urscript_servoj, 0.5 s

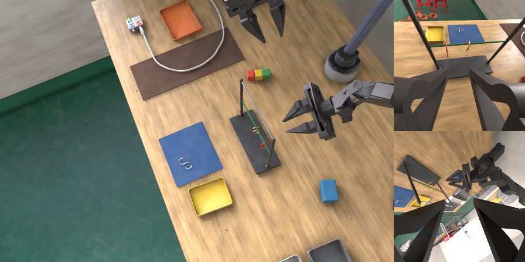R joints 54 -5 90 31 55 3, 261 -45 1081, 3 75 -66, -69 49 53, 44. L joints 73 1 122 116 -42 99, 296 113 892, 71 -27 -65, -34 -94 2, 30. Camera 620 389 1823, -10 -39 -92, -86 49 -11
servoj([0.9458, -0.0793, 1.5709, 0.5352, 0.9628, 0.0461]) # right
rq_move(87) # right
servoj([1.2777, 0.0126, 2.1326, 2.0230, -0.7349, 1.7207]) # left
rq_move(141) # left

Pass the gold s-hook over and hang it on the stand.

halt
